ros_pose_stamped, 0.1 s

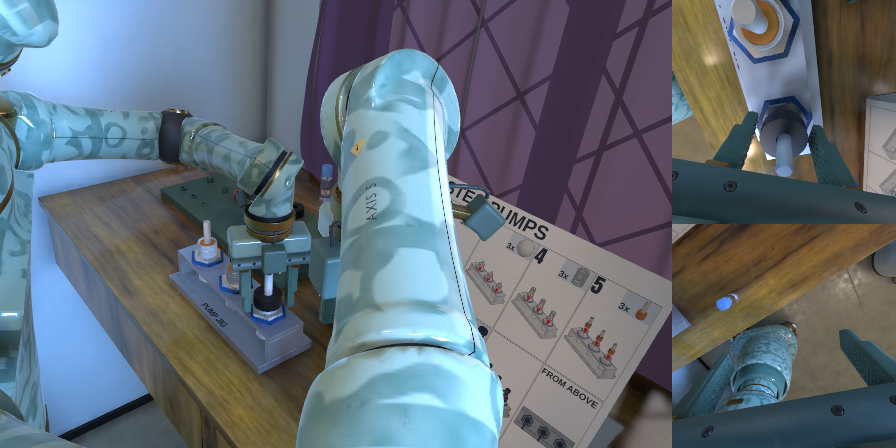R 441 -234 283, 0 0 -100, 0 -100 0, 110. L 468 99 87, 0 -1 -100, 99 -11 0, 54. Base. Camera 259 -546 614, 37 78 -50, 92 -39 8
right_pose: {position: {x: 0.4413, y: -0.2336, z: 0.2832}, orientation: {x: -1.000, y: 0.000, z: 0.001, w: 0.000}}
right_gripper: {position: 0.1100}
left_pose: {position: {x: 0.4678, y: 0.0991, z: 0.0866}, orientation: {x: 0.744, y: 0.668, z: -0.003, w: 0.005}}
left_gripper: {position: 0.0536}
base: {forward: 0.0000, left: 0.0000, turn_left: 0.000}

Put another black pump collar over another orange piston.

right_pose: {position: {x: 0.4414, y: -0.2333, z: 0.2831}, orientation: {x: -1.000, y: 0.000, z: 0.001, w: 0.000}}
left_pose: {position: {x: 0.4677, y: 0.0997, z: 0.0896}, orientation: {x: 0.745, y: 0.667, z: -0.002, w: 0.007}}
base: {forward: -0.0001, left: -0.0002, turn_left: 0.000}
